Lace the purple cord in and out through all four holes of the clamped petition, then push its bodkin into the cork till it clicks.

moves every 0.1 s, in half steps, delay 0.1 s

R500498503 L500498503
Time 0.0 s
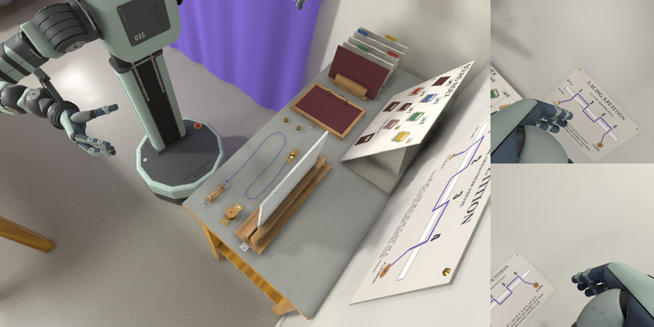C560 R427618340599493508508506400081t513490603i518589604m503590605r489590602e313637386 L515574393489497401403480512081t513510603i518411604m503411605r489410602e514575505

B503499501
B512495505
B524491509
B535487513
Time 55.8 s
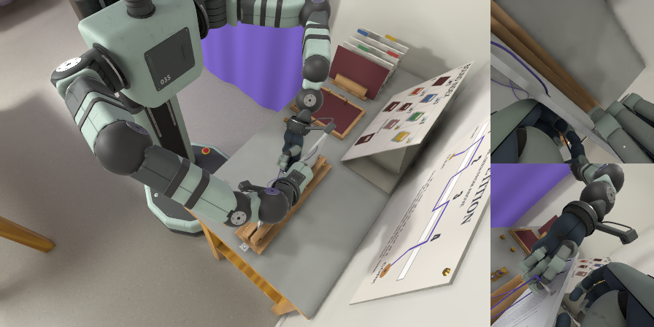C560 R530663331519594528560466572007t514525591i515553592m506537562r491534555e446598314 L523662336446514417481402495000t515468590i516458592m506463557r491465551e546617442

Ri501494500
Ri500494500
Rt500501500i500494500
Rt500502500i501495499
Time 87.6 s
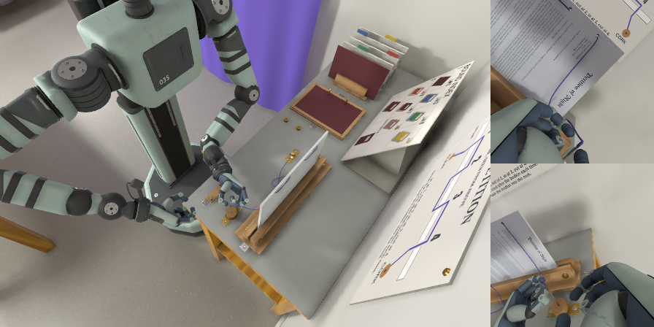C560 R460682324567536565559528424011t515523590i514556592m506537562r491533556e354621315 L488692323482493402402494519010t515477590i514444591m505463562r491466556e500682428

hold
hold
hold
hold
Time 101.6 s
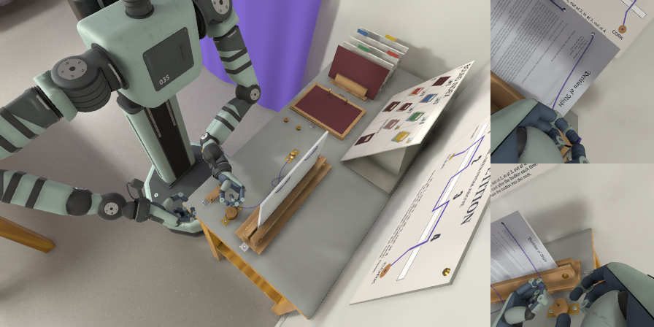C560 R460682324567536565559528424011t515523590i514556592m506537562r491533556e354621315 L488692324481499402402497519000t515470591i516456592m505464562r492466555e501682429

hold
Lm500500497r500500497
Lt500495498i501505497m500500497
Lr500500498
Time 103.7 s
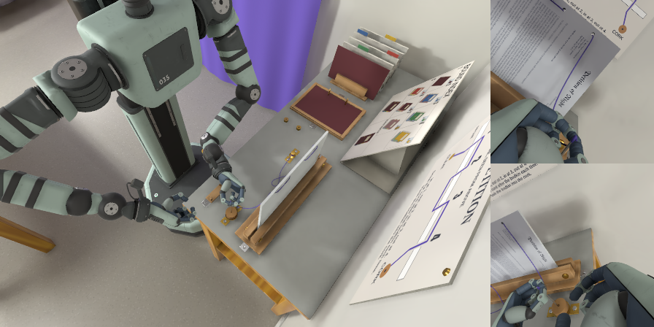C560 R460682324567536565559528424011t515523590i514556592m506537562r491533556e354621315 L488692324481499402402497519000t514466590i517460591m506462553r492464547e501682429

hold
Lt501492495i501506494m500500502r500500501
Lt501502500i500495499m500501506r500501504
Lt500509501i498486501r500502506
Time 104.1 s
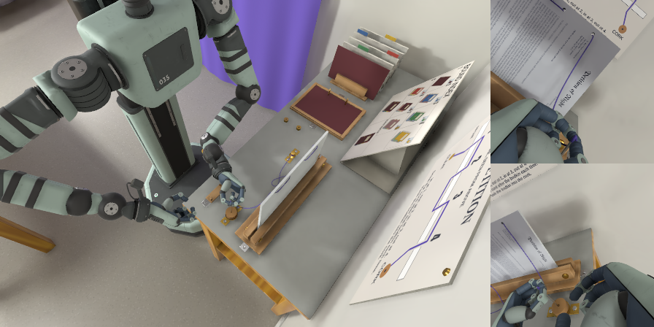C560 R460682324567536565559528424011t515523590i514556592m506537562r491533556e354621315 L488692324481499402402497519000t514466589i517458590m506463555r492465549e501682429

Lt500512502i498485501m500500505r500501505
Lt500510501i498488501m500500505r500501505
Lt500504500i499496501
Li499500500
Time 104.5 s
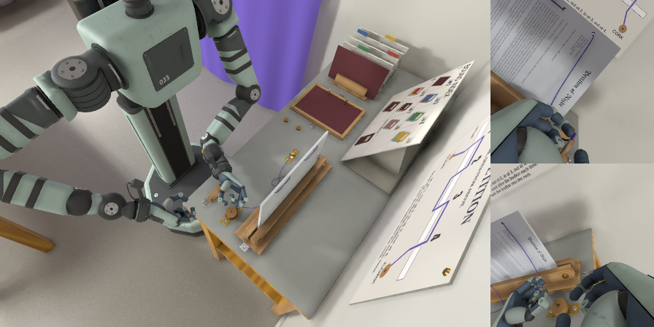C560 R460682324567536565559528424011t515523590i514556592m506537562r491533556e354621315 L488692324481499402402497519012t514478591i515443592m506463562r492466555e501682429

Li500501500
hold
hold
L500498509
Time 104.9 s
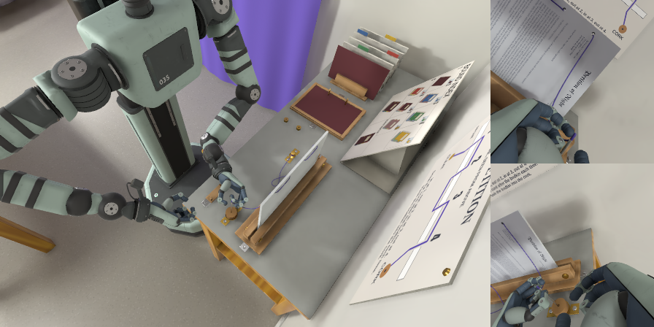C560 R460682324567536565559528424011t515523590i514556592m506537562r491533556e354621315 L488692324481499402402497519011t514477591i515444592m506463562r492467556e501682429

L502498512
L502498517
L501498515
L501498511
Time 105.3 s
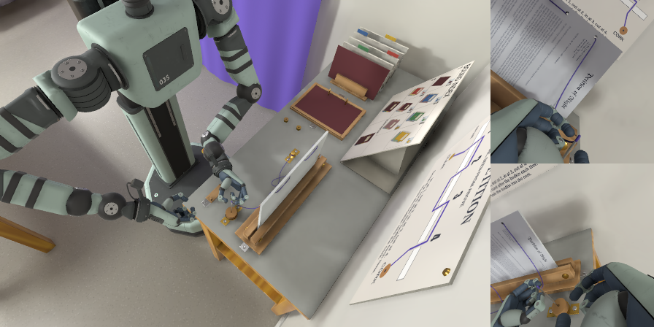C560 R460682324567536565559528424011t515523590i514556592m506537562r491533556e354621315 L488692326481499402402497519011t514477591i515444592m506463562r492467556e502682430

hold
hold
hold
hold
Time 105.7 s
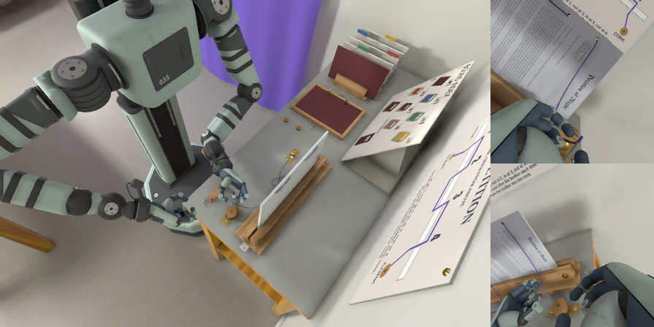C560 R460682324567536565559528424011t515523590i514556592m506537562r491533556e354621315 L488692327481499402402497519011t514477591i515444592m506463562r492467556e502682431

hold
hold
hold
hold
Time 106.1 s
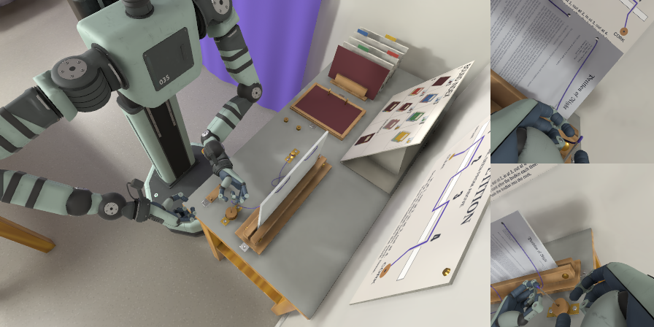C560 R460682324567536565559528424011t515523590i514556592m506537562r491533556e354621315 L488692327481499402402497519011t514477591i515444592m506463562r492467556e502682431

hold
hold
hold
hold
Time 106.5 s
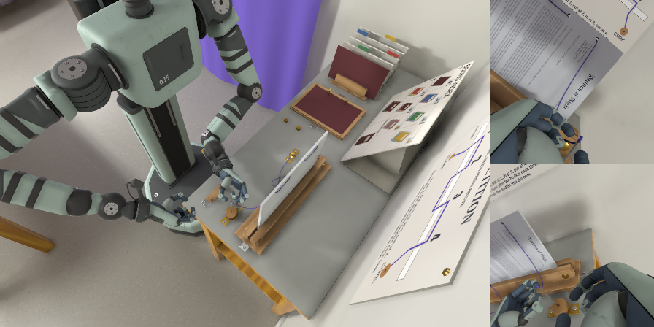C560 R460682324567536565559528424011t515523590i514556592m506537562r491533556e354621315 L488692327481499402402497519011t514477591i515444592m506463562r492467556e502682431

hold
hold
hold
L502500499
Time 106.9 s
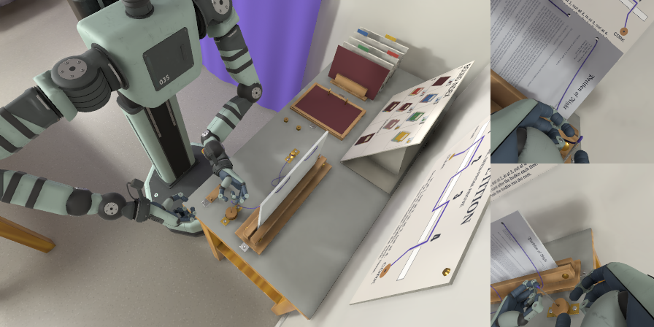C560 R460682324567536565559528424011t515523590i514556592m506537562r491533556e354621315 L488692327481499402402497519011t514477591i515444592m506463562r492467556e502682431

L502500495
L502498490
L503498492
hold
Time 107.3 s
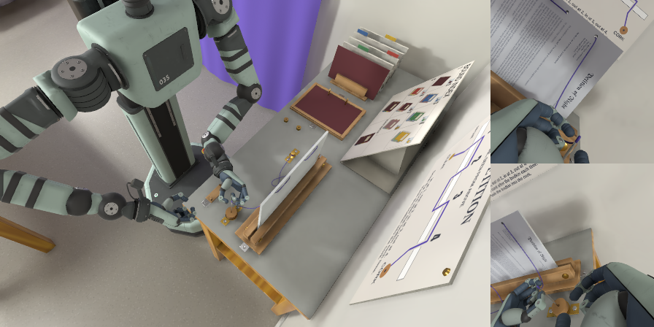C560 R460682324567536565559528424011t515523590i514556592m506537562r491533556e354621315 L489692325481499402402497519011t514477591i515444592m506463562r492467556e502682429

L500498500
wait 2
L497498504t500499500i500502500
Lt500495500i500505500
hold
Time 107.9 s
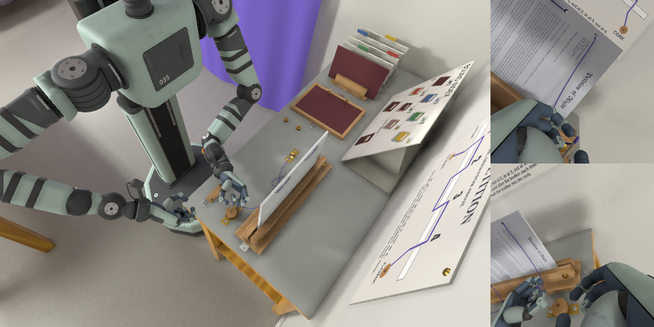C560 R460682324567536565559528424011t515523590i514556592m506537562r491533556e354621315 L489692324481499402402497519010t514477591i515445592m506463562r492467556e501682429

Li500505500
Li500505500
Lt500499500i500505500
Lt500498500i501505500
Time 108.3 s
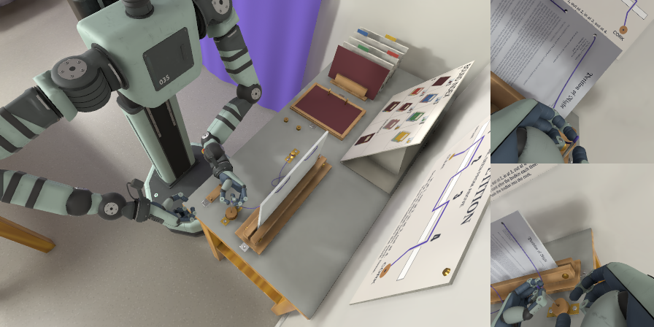C560 R460682324567536565559528424011t515523590i514556592m506537562r491533556e354621315 L489692324481499402402497519003t514472591i515451592m506463562r492467556e501682429

Lt500497500i501505500
Lt500496500i501504500
Lt500496500i500504499
Lt500495499i500505498
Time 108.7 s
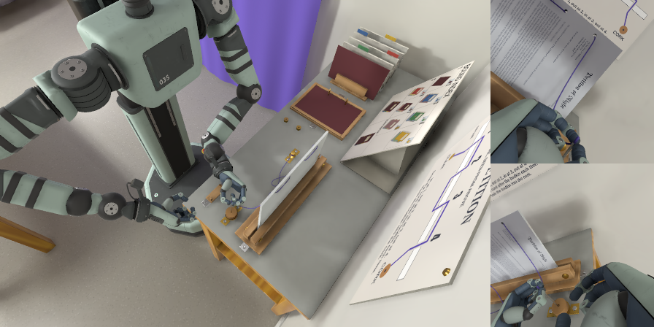C560 R460682324567536565559528424011t515523590i514556592m506537562r491533556e354621315 L489692324481499402402497519000t514469591i516457592m506463562r492467556e501682429

Lt500495499
Lt500495500
hold
Lt500495500
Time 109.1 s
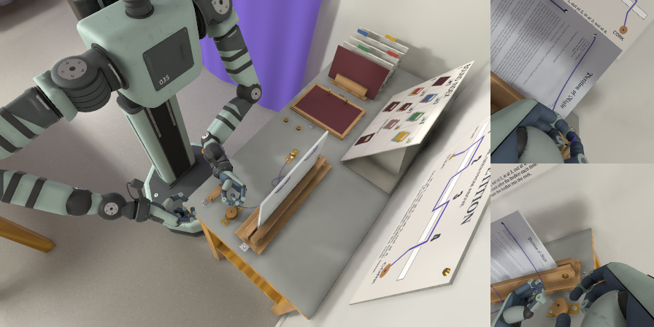C560 R460682324567536565559528424011t515523590i514556592m506537562r491533556e354621315 L489692324481499402402497519000t514466591i516459592m506463562r492467556e501682429

Lt500494499
Lt501498498i501502498
Lt501495496i501505496m500500499r500500498
Lt502493495i502507495m500500497
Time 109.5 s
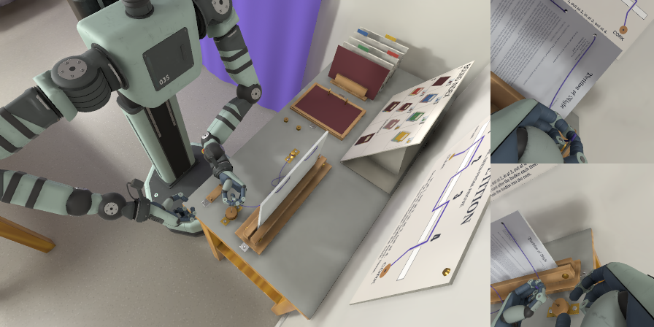C560 R460682324567536565559528424011t515523590i514556592m506537562r491533556e354621315 L489692324481499402402497519000t514465592i516457592m506463562r492467556e501682429

Lt501494497i501504497r500500497
Lm500500497
Lm500500497r500500498
Li501505497r500500498
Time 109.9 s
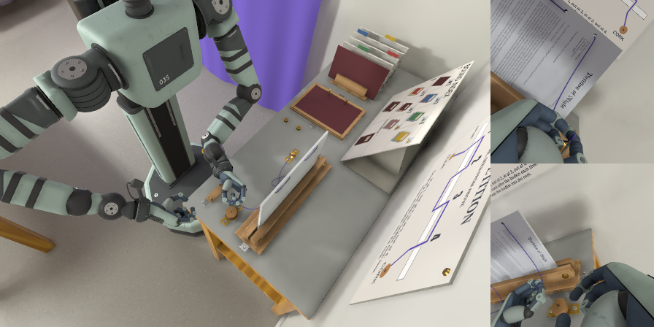C560 R460682324567536565559528424011t515523590i514556592m506537562r491533556e354621315 L489692324481499402402497519000t514465591i516457592m506463559r492466553e501682429

Lm500500497r500500498
Lr500499498
hold
Lr500499499
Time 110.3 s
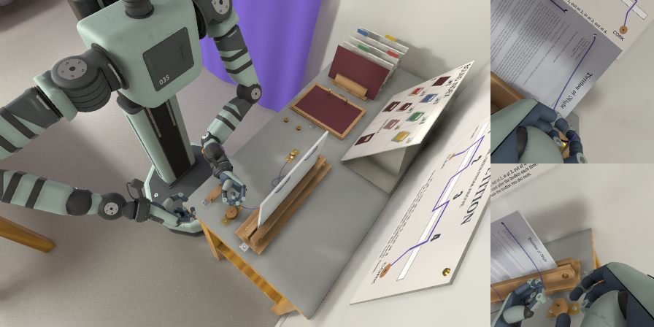C560 R460682324567536565559528424011t515523590i514556592m506537562r491533556e354621315 L489692324481499402402497519000t514465591i516457592m506463556r492466550e501682429

Lr500499499
Lt502493497i501507496r500499499
Lm500499498r500499498
hold
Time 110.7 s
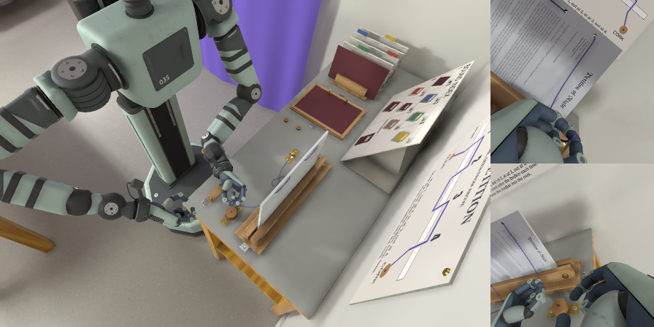C560 R460682324567536565559528424011t515523590i514556592m506537562r491533556e354621315 L489692324481499402402497519000t514465591i517457592m506463555r492465549e501682429

Lt501495497i499504497
Lt501496497m500501501r500500501
Lm500501503r500501502
Lt502494497i501505497
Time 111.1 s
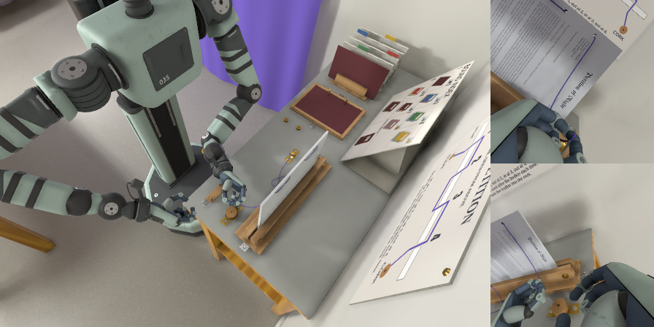C560 R460682324567536565559528424011t515523590i514556592m506537562r491533556e354621315 L489692324481499402402497519000t514465591i516457592m506463554r492464548e501682429

Li501506497m500499500r499500500
Lt502493497m500499498r500499499
Lt502494497i501505497r500499498
Lt502495497i501504497r500500499
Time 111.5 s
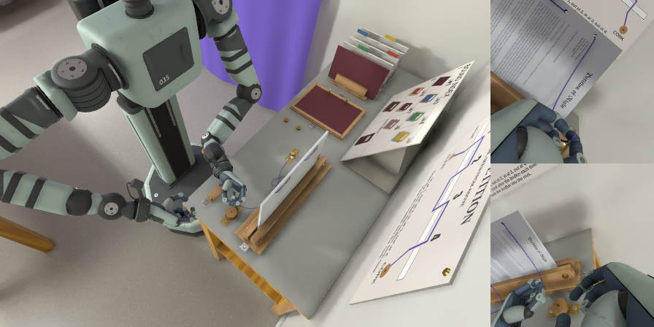C560 R460682324567536565559528424011t515523590i514556592m506537562r491533556e354621315 L489692324481499402402497519000t514465591i516457592m506462554r491464549e501682429

Lt501502499i500497499m500501503r500501503
Lt501509500i499490500m500503505r500501504
Lt500512501i498488500m499501504r500501505
Lt500510501m499500505r500501504
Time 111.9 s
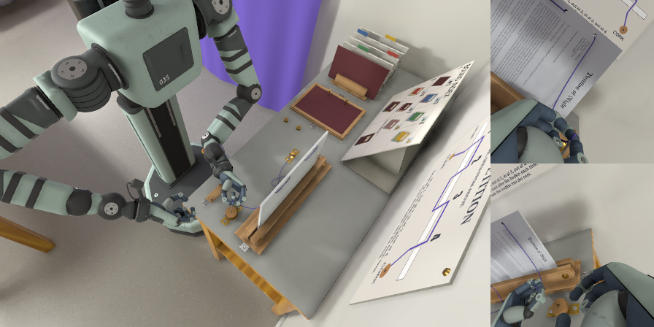C560 R460682324567536565559528424011t515523590i514556592m506537562r491533556e354621315 L489692324481499402402497519000t515470591i515451592m506464558r491465551e501682429

Lt500505500r500501504
Lt500502499i500498500m500500502
Lm500499501
hold
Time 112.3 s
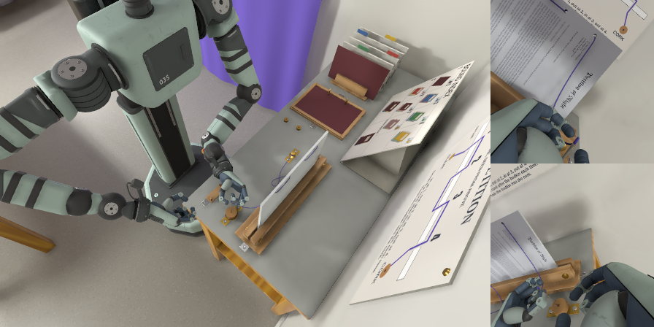C560 R460682324567536565559528424011t515523590i514556592m506537562r491533556e354621315 L489692324481499402402497519010t514477591i514444592m505464561r491466556e501682429

hold
hold
L500498504
L501498506
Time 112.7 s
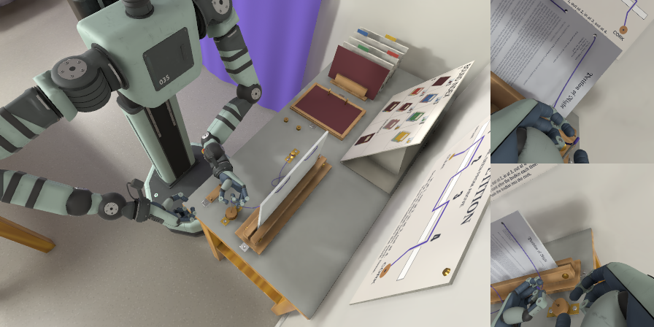C560 R460682324567536565559528424011t515523590i514556592m506537562r491533556e354621315 L489692325481499402402497519011t514477590i515444592m505463562r491466556e502682429

L500498509
L500498509
hold
hold
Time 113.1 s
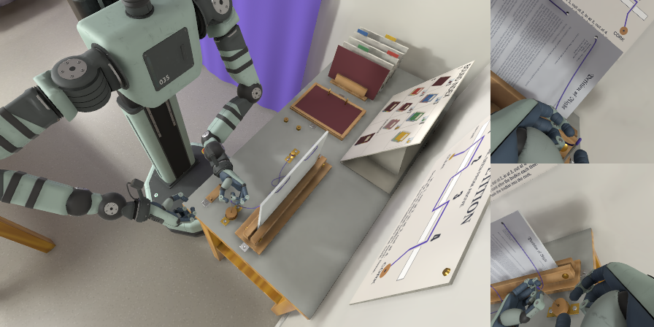C560 R460682324567536565559528424011t515523590i514556592m506537562r491533556e354621315 L489692326481499402402497519011t514477590i515444592m505463562r491466556e502682430

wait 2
Lt500497500i500503500
Lt500495500i500505500
hold
Li501505500
Li501505500
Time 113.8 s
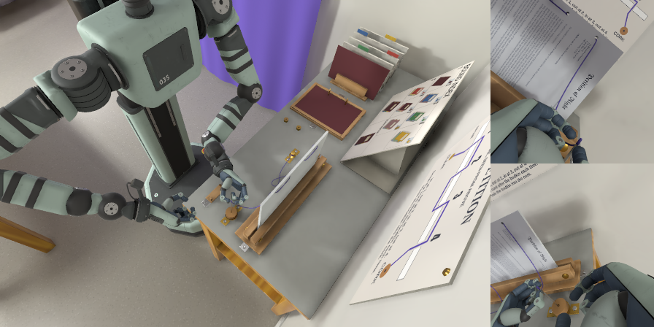C560 R460682324567536565559528424011t515523590i514556592m506537562r491533556e354621315 L489692326481499402402497519004t514472590i515449592m505463562r491466556e502682430

Lt500499500i501505500
Lt500499500i500505500
Lt500497500i500505500
Lt500496500i500505499
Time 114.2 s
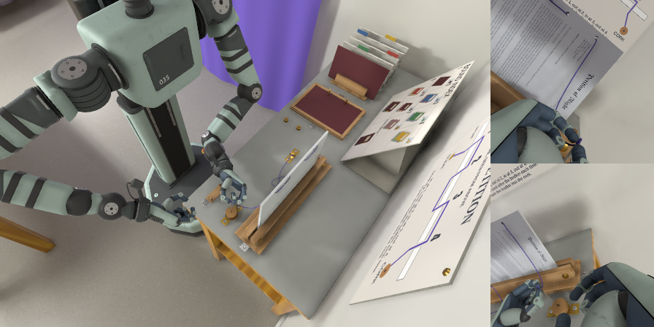C560 R460682324567536565559528424011t515523590i514556592m506537562r491533556e354621315 L489692326481499402402497519000t514471591i516455592m505463562r491466556e502682430

Lt500496500
Lt500500499i500501499
Lt501498498i501504498r500500499
Lt501495497i501506497m500500497r500500497
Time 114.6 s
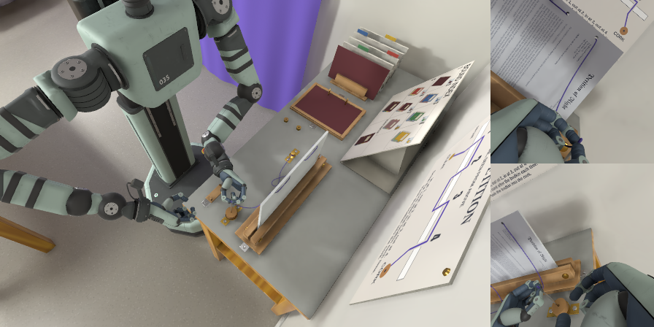C560 R460682324567536565559528424011t515523590i514556592m506537562r491533556e354621315 L489692326481499402402497519000t515469590i516456592m505463562r491466556e502682430

hold
Li501504498r500500498
Lt500496499m500500497r500500498
Lr500500498
